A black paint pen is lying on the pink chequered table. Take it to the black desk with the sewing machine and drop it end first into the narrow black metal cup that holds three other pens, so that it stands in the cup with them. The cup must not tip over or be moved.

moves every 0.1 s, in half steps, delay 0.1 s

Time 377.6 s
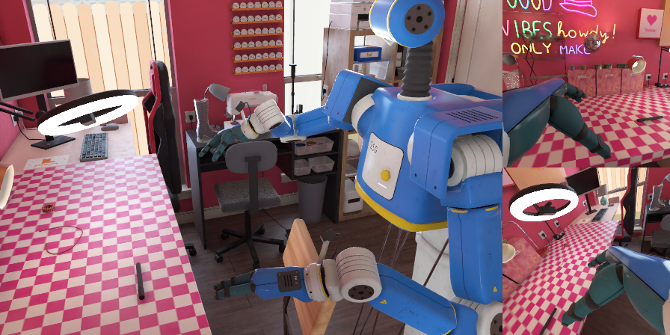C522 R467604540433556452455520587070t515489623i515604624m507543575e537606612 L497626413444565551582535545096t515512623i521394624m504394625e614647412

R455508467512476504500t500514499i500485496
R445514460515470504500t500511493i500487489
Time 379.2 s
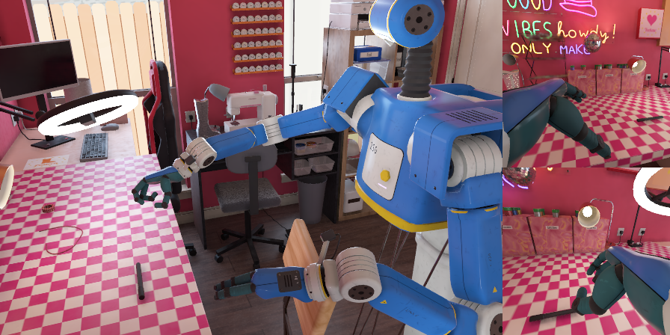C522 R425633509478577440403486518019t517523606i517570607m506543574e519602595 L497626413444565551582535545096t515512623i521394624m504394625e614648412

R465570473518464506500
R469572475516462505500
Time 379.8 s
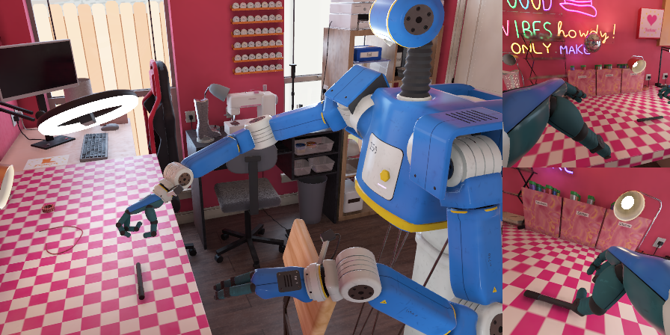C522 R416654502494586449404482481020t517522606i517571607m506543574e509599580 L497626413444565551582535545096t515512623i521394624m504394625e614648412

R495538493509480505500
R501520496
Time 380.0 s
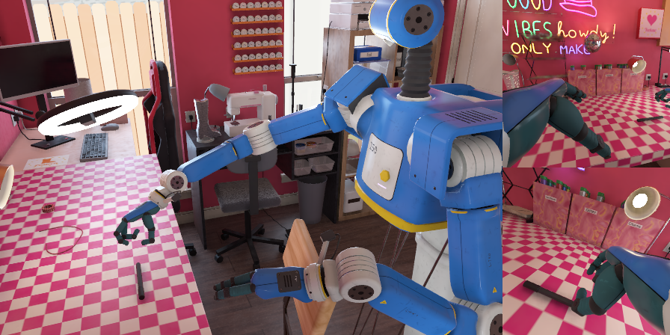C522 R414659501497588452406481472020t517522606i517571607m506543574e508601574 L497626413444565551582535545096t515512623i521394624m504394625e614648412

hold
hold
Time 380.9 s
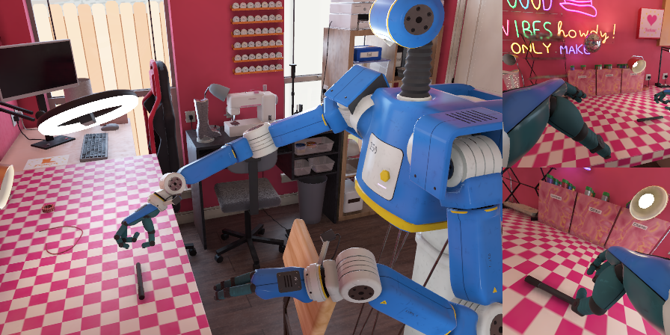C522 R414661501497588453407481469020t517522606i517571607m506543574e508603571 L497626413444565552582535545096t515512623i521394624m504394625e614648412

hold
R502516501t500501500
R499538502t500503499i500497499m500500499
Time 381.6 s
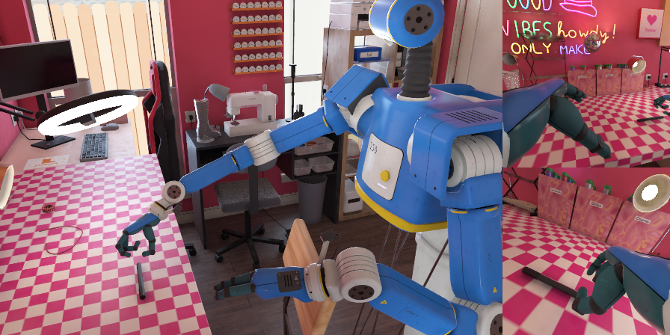C522 R414670502497588453407481470017t517524606i517570607m506544574e509608565 L497626413444565551582535545096t515512623i521394624m504394625e614648412

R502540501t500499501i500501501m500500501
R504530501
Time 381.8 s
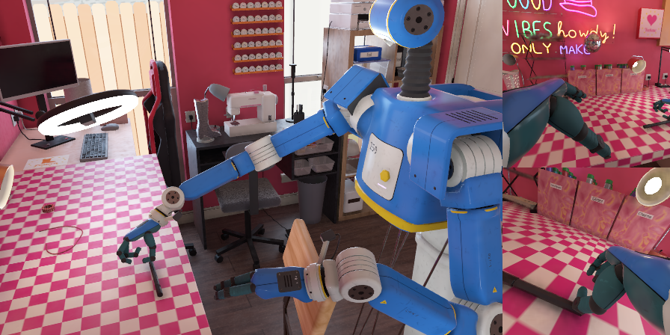C522 R414675502497588453407481470016t517525606i517569607m506544574e510611560 L497626413444565551582535545096t515512623i521394624m504394625e614648412

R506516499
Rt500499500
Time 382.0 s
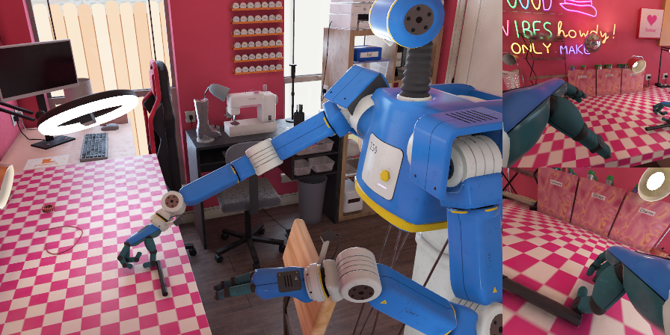C522 R413679502497588453407481470016t517525606i517569608m506544574e510612556 L497626413444565551582535545096t515512623i521394624m504394625e614648412

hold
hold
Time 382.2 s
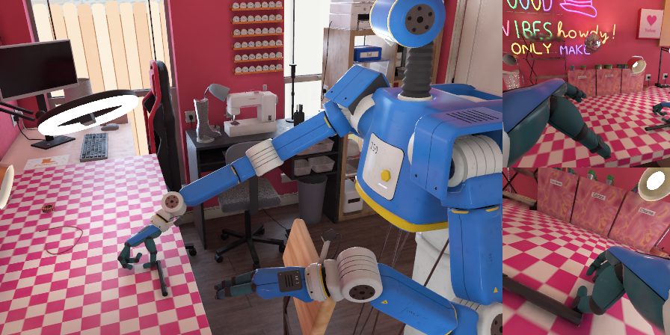C522 R414679502497588453407481470016t517526606i517569608m506544575e510612555 L498626413444565551582535545096t515512623i521394624m504394625e614648412

R503488500t499497501
R503472500
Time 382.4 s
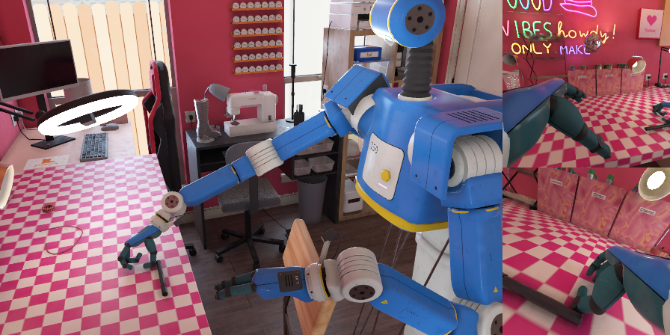C522 R414679502498588453406481470016t518526606i517569608m506544575e510612556 L497626413444565551582535545096t515512623i521394624m504394625e614648412

R506454502500500500500e495480552
R513446503t499500500e493470561
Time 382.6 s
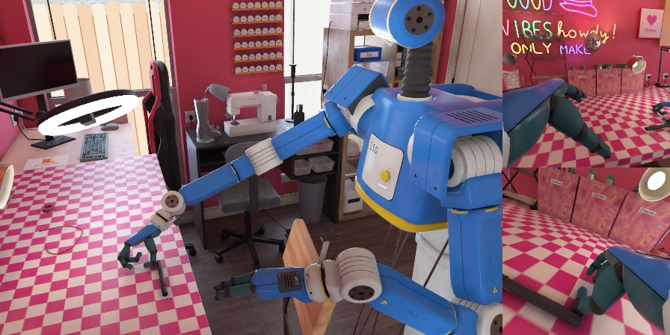C522 R414677502498588453406481470018t517524607i517569608m506544575e510612558 L497626413444565552582535545096t515512623i521394624m504394625e614648412

R531448506t500501500
R547458509500500497500
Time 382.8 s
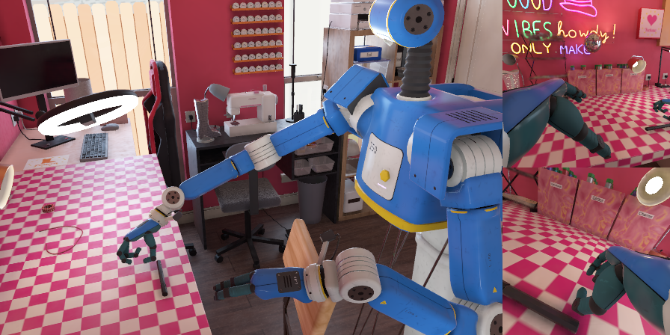C522 R414673502498589454406482470018t517523607i517569608m506544575e510609564 L497626413444565552582535545096t515512623i521394624m504394625e614647412

R560480511
R561502510500498497500
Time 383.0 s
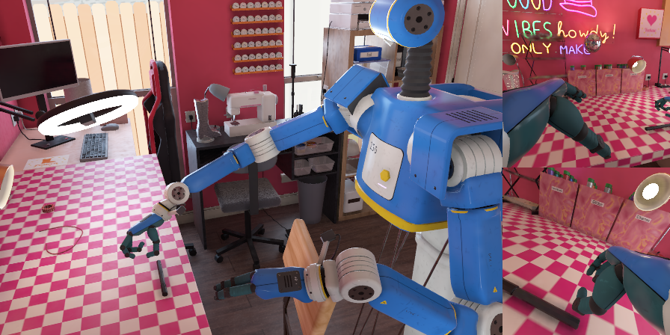C522 R418669502498589454406482470018t516524607i517569608m506544575e510605572 L497626413444565552582535545096t515512623i521394624m504394625e614647412

R553526506
R539540505500498497500
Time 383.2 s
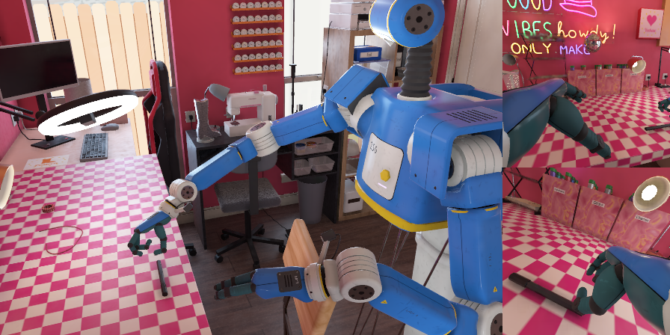C522 R424669503499589454406483469017t517524607i517569608m506544575e511603579 L497626413444565552582535545096t515512623i521394624m504394625e614647412

R523546503
R510542500
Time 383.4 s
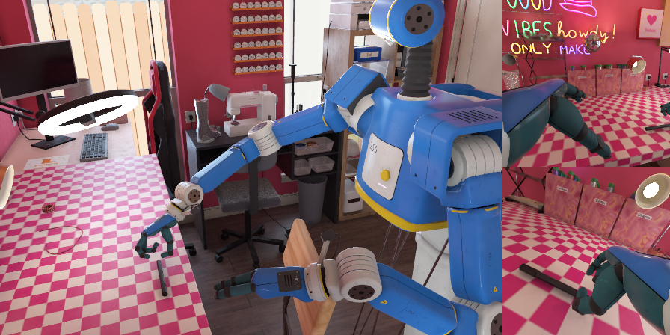C522 R428674504500589454406484469017t517524607i517569608m506544575e513606580 L497626413444565551582535545096t515512623i521394624m504394625e614647412

R506534499
R503526500
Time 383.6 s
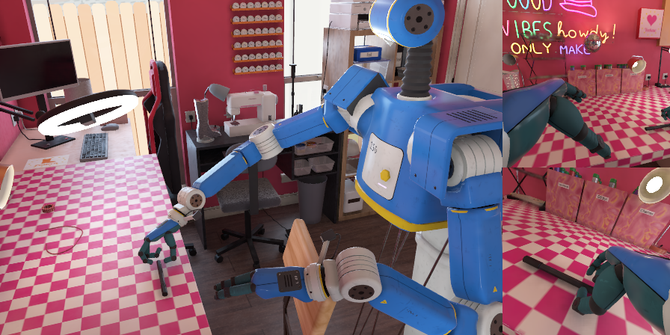C522 R429677504500589454406484469017t517524607i517569608m506544575e513608580 L497626413444565551582535545096t515512623i521394624m504394625e614647412

R504514501
hold
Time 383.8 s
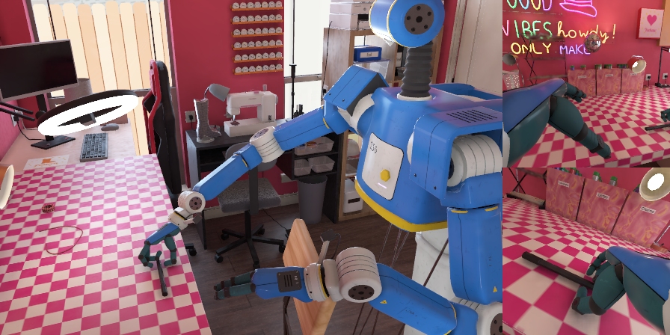C522 R429679504500588453406484469017t518525606i517569608m506544575e514610578 L498626413444565551582535545096t515512623i521394624m504394625e614647412

R503512500
hold
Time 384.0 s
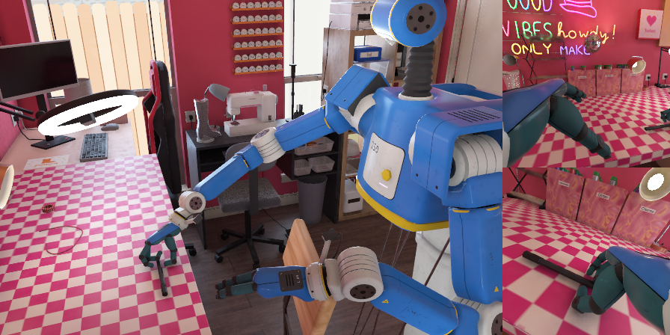C522 R429679504500589453406484469016t518526606i517569608m506544575e514610578 L498626413444565551582535545096t515512623i521394624m504394625e614647412

Rt499498502 L497498500
Rt498498502
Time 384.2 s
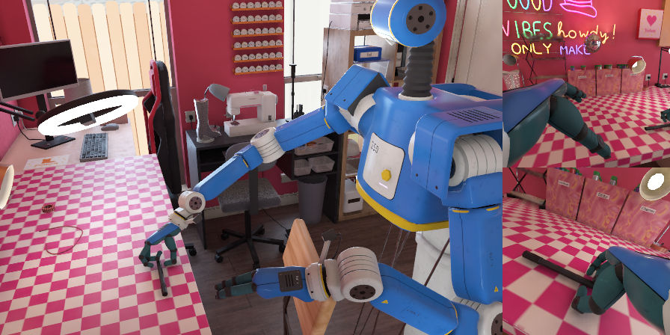C522 R429679504500589454406484469016t518525605i517569608m506544574e514610578 L498626413444565551582535545096t515512623i521394624m504394625e614647412

Rt499503501i500495500
Rt499504501
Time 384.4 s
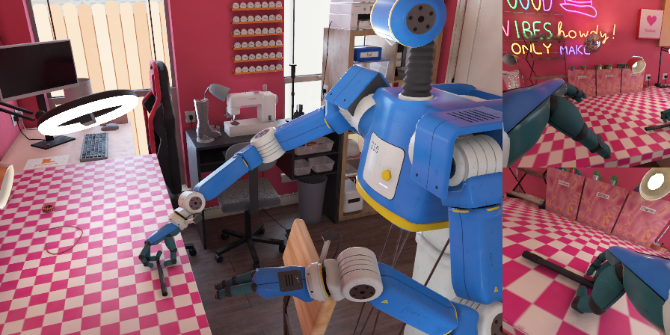C522 R429679504500589454406484469016t518525606i517569608m506544574e514610578 L498626413444565552582535545096t515512623i521394624m504394625e613647412

Ri500495500
Ri501495500
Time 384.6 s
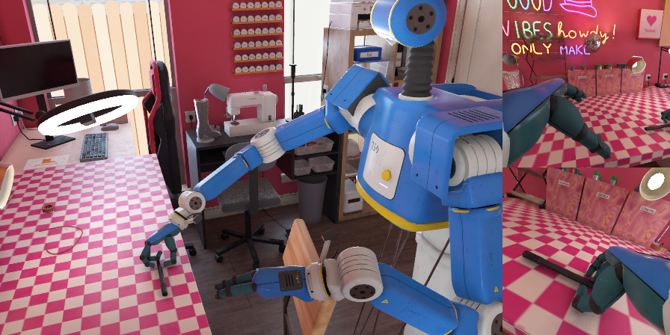C522 R429679504500589454406484469012t518528606i517565608m506544574e514610578 L498626413444565551582535545096t515512623i521394624m504394625e613647412

Ri501495500
Rt499498501i501495500
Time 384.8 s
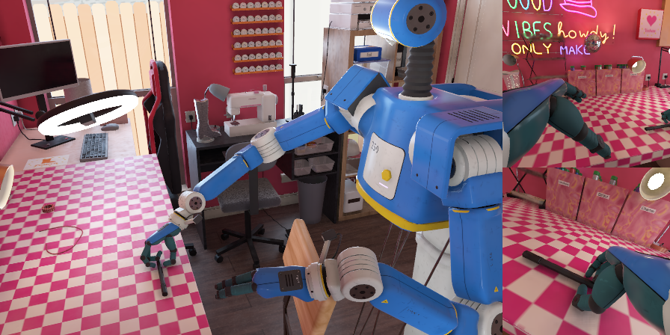C522 R429679504500589454406484469010t519528606i518563608m506544574e514610578 L498626413444565551582535545096t515512623i521394624m504394625e613647412

Ri500495500
Ri500495500
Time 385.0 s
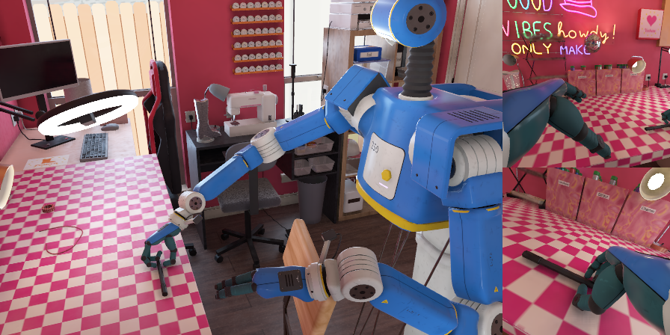C522 R429679504500589454406484469008t519528606i518560608m506544574e514610578 L498626413444565551582535545096t515512623i521394624m504394625e613647412

Rt498498501i500495500
Rt498501500i500499499
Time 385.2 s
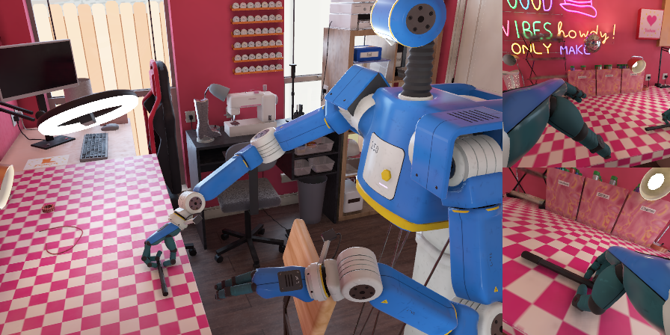C522 R429679504500589454406484469008t519528606i518557608m506544574e514610578 L498626413444565551582535545096t515512623i521394624m504394625e613647412

Rt499504499i501498497m500500499
Rt499507498i501495496m500500497
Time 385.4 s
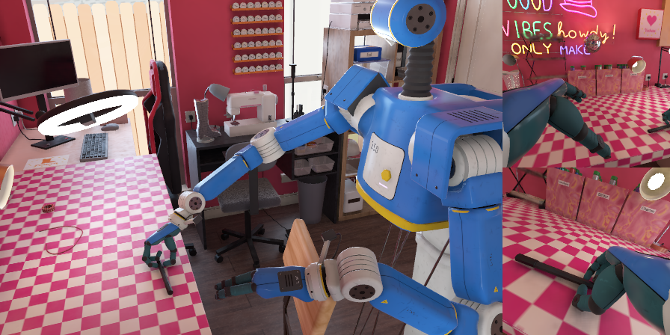C522 R429679504500589454406484469007t519528606i519556608m506544574e514610578 L498626413444565551582535545096t515512623i521394624m504394625e613647412

Rt499508498i501493496m500500497
Rm500500497
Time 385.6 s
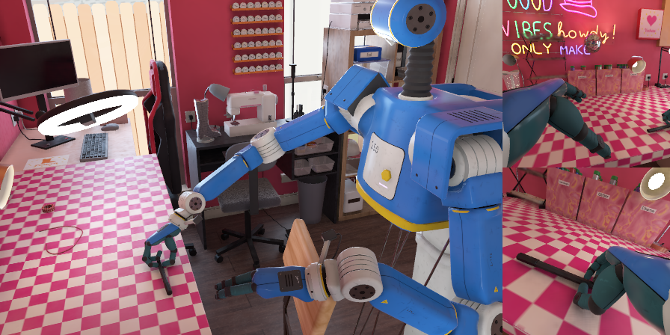C522 R429680504500589454406484469003t519531605i519556607m506544572e514610578 L498626413444565552582535545096t515512623i521394624m504394625e613647412

R503500500t499507497i501491496m500500497
R503482500t499506497i502491496m500500497
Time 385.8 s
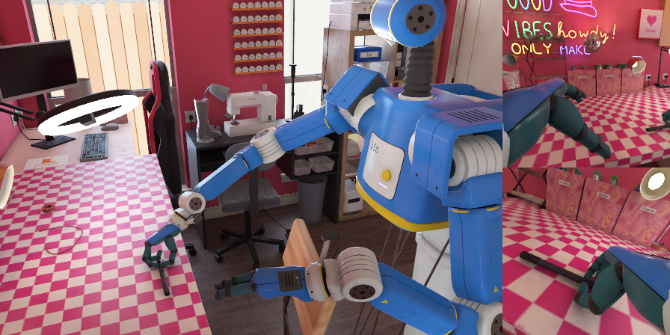C522 R429680504500589454406484469002t519533606i519557607m506544570e514610578 L498626413444565551582535545096t515512623i521394624m504394625e613647412

R503456502503498502500m500500497e489460524
R505426507508498506500t499504497m500500497e486440537
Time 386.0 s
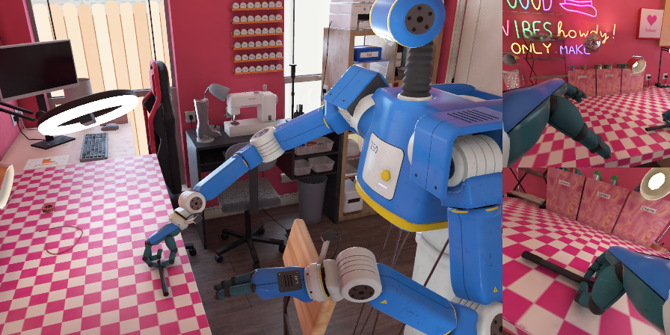C522 R429677504500589454407484468002t519533606i519556608m506544568e513607580 L497626413444565552582535545096t515512623i521394624m504394625e613647412

R513410510515496510500t499503497i501492496m500500497
R520408516526492513500t499504497m500500497
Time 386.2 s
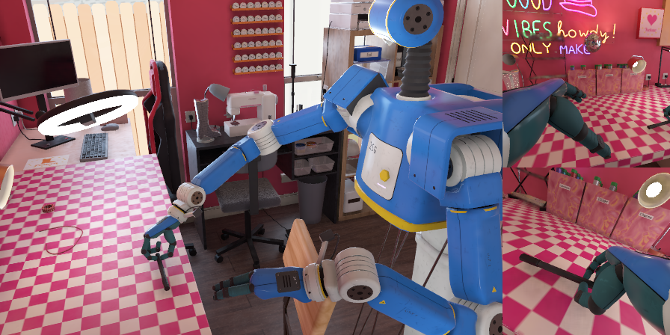C522 R429671505499590457407483467002t519533607i520556608m507544566e512604582 L497626413445565552582535545096t515512623i521394624m504394625e613647412

R524412521533490516500t499505496i501491495
R525418527536490518500t499506496m500501498
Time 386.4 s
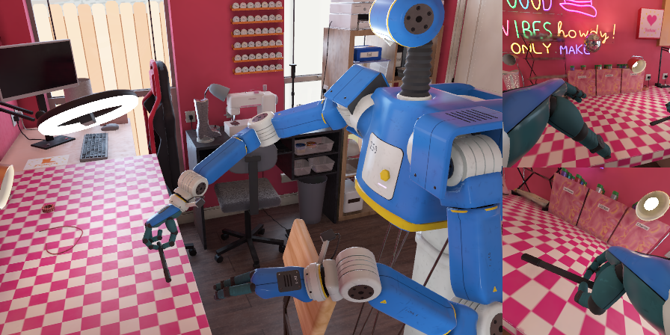C522 R431663507496594465409482463002t519533607i519556608m507544564e512598587 L497626413444565552582535545096t515512623i521394624m504394625e614647412

R530426533538490520500
R533432542539488518500
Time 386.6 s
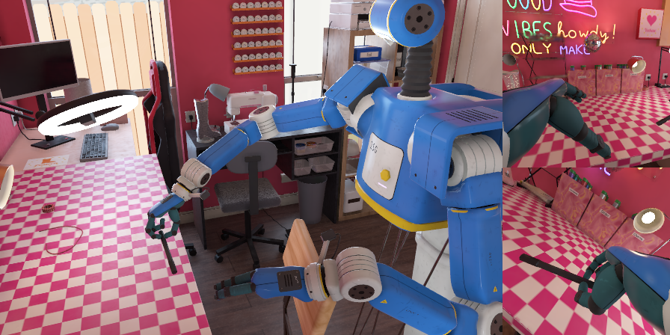C522 R433656510490597477411481458002t519533607i520556608m507544563e513593591 L497626413444565552582535545096t515512623i521394624m504394625e614647412

R539440548539488518500
R544448555539488518500
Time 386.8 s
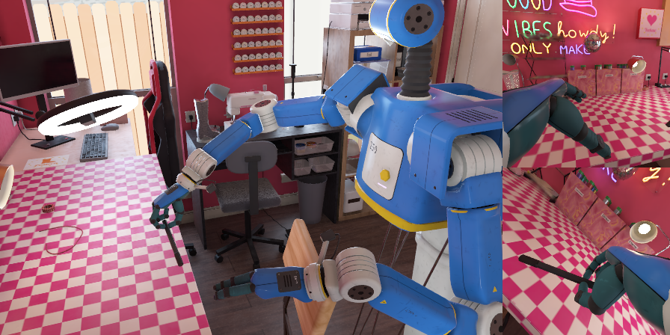C522 R436649514485598489414482452002t519533607i520556608m506545563e514589595 L497626413444565552582535545096t515512623i521394624m504394625e614647412

R547458557536490518500
R547464560536490518500
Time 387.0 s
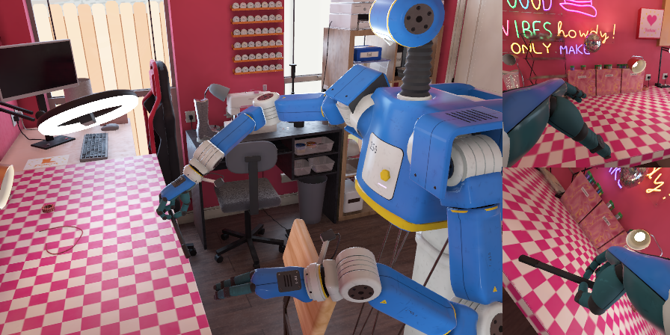C522 R440645520479598501417483446002t519533607i520556608m506545563e516584599 L497626413444565552582535545096t515512623i521394624m504394625e614647412

R549474561536490518500
R547480560536490516500e525466533
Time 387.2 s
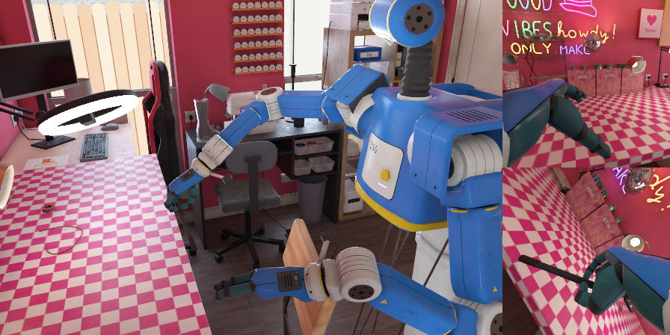C522 R444642527472595512420484442002t519533607i520556608m506545563e519580604 L497626413444565552582535545096t515512623i521394624m504394625e614647412

R544486555532490515500e527470531
R536490548529492512500t500505496e523476526
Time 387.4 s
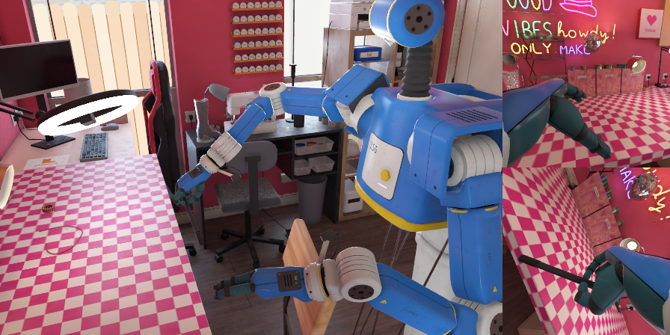C522 R448640533467592522423487438002t519533607i520556608m506545563e522577607 L497626413444565552582535545096t515512623i521394624m504394625e614647412

R528496535521494509500t500502498i500494497e518486519
R516498518t500500498i500495497
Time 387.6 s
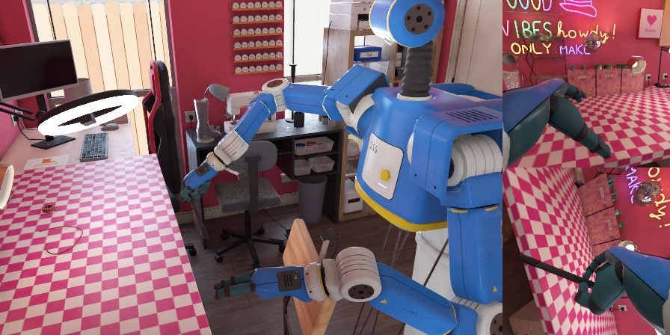C522 R451639538462588529425490434002t519533607i520556608m506545563e524575610 L497626413444565551582535545096t515512623i521394624m504394625e614647412

hold
R500496500t499501498
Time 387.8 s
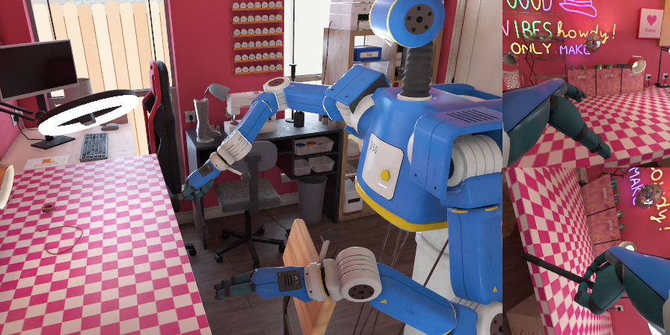C522 R452639539461586531426490433003t519532606i519556608m506545563e525574611 L497626413444565551582535545096t515512623i521394624m504394625e613648412

Ri500496498
hold
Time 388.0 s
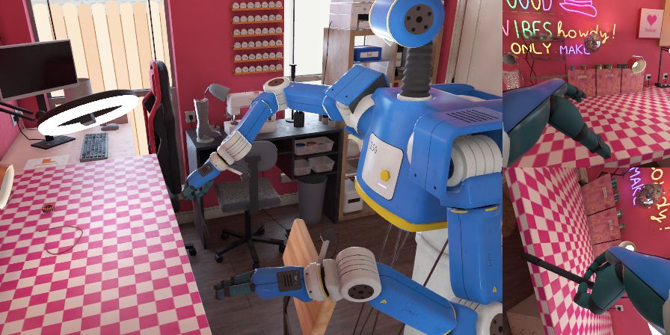C522 R452639539461587531426491433003t519532606i519556607m506545563e525574611 L497626413444565551582535545096t515512623i521394624m504394625e613647412

B499496500
B498489500
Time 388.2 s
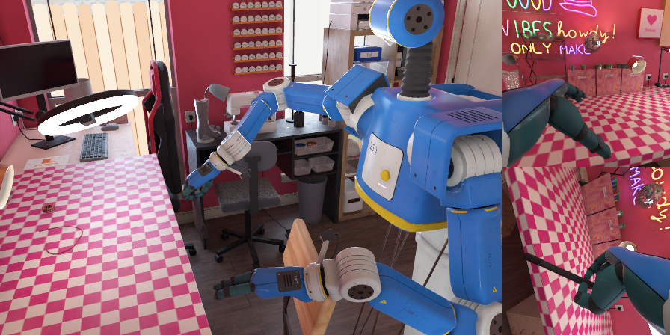C522 R452639539461587531426491433003t519532606i519556608m506545563e525574611 L497626413444565551582535545096t515512623i521394624m504394625e613647412

B497480500
B496472500
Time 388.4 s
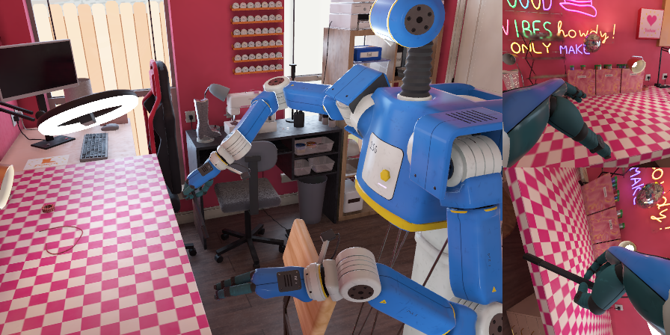C522 R452639540461586532426491433003t519532606i519556608m506545563e525574613 L497626415444565552582535545096t515512623i521394624m504394625e613647414

B494464500
B493458500
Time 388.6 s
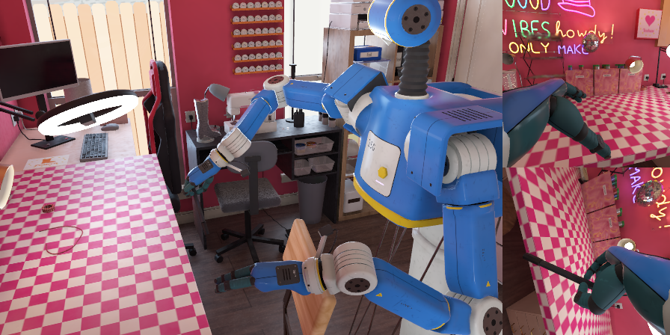C522 R452639547461586532426491433003t519532606i519556608m506545563e525574619 L497626421444565552582535545096t515512623i521394624m504394625e613648420

B492452500
B492446501
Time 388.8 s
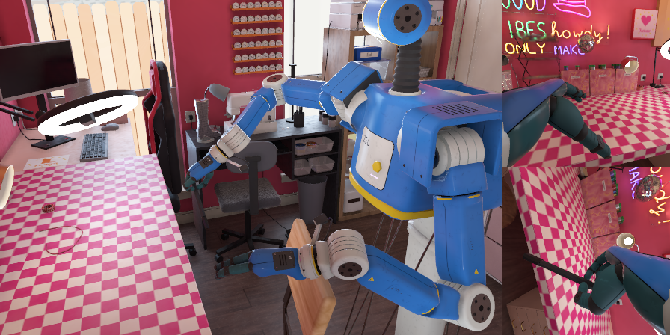C522 R451639557461587532426491434003t519532606i519556608m506545563e525573628 L496626432444565552582535545096t515512623i521394624m504394625e612648429

B491440501
B490435500
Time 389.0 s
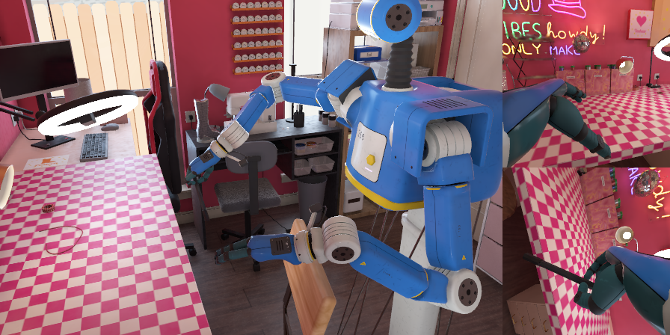C522 R450639569461587531426491433003t519532606i519556608m506545563e524573639 L495626443444565552582535545096t515512623i521394624m504394625e611648440

B489433500
B488430500
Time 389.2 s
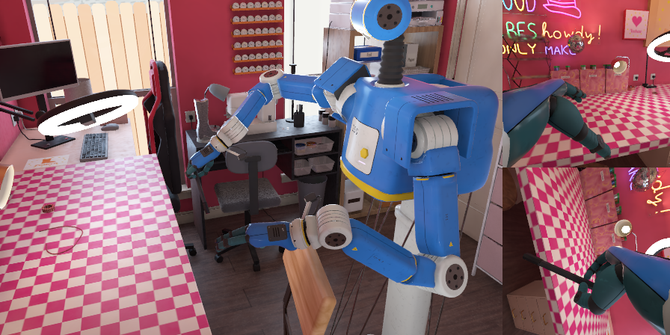C522 R449639583461587531426491433003t519532606i519556608m506545563e522574653 L494626457444565552582535545096t515512623i521394624m504394625e610648453

B488427500
B488427500
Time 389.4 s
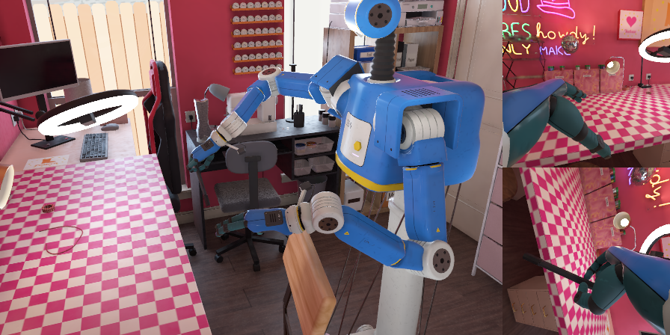C522 R447639602461587531426491433003t519532606i519556608m506545563e521574675 L493626476444565552582535545096t515512623i521394624m504394625e609648476

B489428500
B488427500
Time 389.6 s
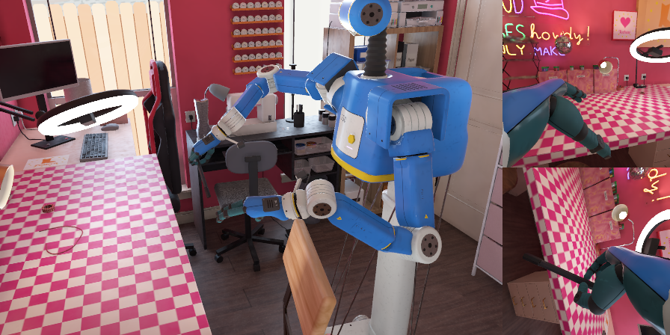C522 R446639614461587531426491433003t519532606i519556608m506545563e520574682 L492626488444565551582535545096t515512623i521394624m504394625e608648483

B489430501
B489434500
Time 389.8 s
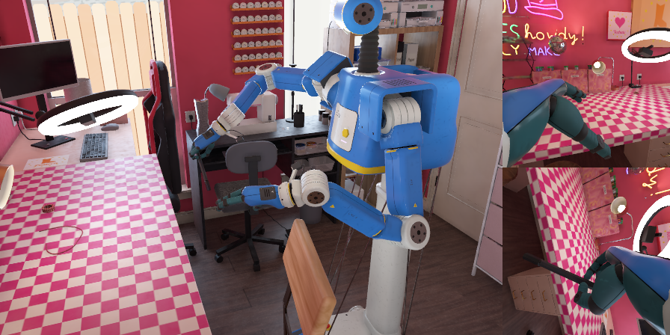C522 R445639629461587531426491433003t519532606i519556608m506545563e519574698 L490626503444565551582535545096t515512623i521394624m504394625e607647499

B490438500
B491443500
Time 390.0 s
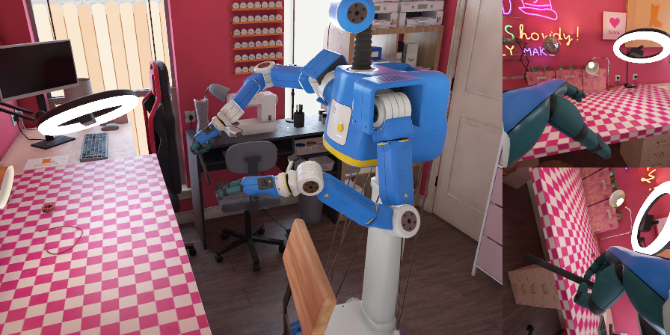C522 R444639647461587531426490433003t519532606i519556608m506545563e517574719 L489626521444565551582535545096t515512623i521394624m504394625e606647520

B492449500
B492454500
